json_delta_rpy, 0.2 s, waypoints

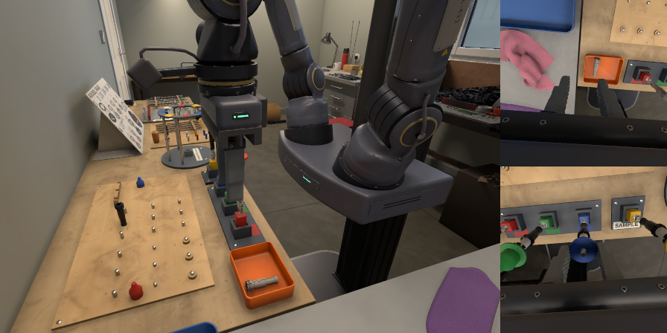R 375 -104 993, 0 0 -100, 0 -100 0, 37. L 454 307 1047, 0 0 -100, -1 -100 0, 36. Base. Camera 531 612 1230, -29 -84 -45, -94 33 0

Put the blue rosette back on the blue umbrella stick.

{"right": {"position": {"x": -0.2, "y": -0.1, "z": 0.9}, "rotation": {"roll": 0.0, "pitch": 0.3, "yaw": 0.2}, "grip": 0.44}, "left": {"position": {"x": -0.1, "y": 0.0, "z": 0.0}, "rotation": {"roll": 0.1, "pitch": 0.5, "yaw": -0.1}}, "base": {"forward": 0.8, "left": -0.1, "turn_left": 0.0}}
